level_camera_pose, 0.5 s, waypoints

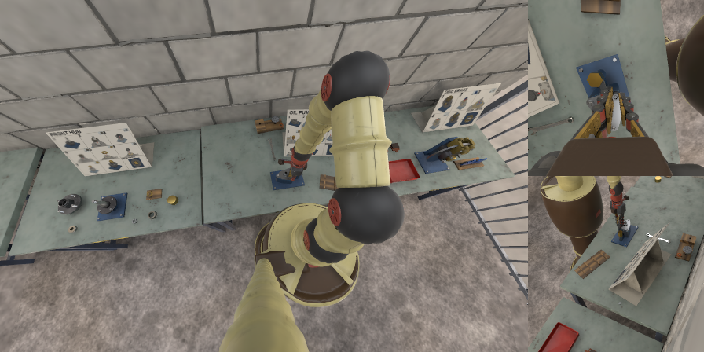R 162 921 370, 0 100 -1, -9 -1 -100, 12. Base. Camera 1025, 0 93 38, 100 0 0
R540730342500600499491499400012 B500500500

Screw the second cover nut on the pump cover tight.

R540730343500600500406500465027
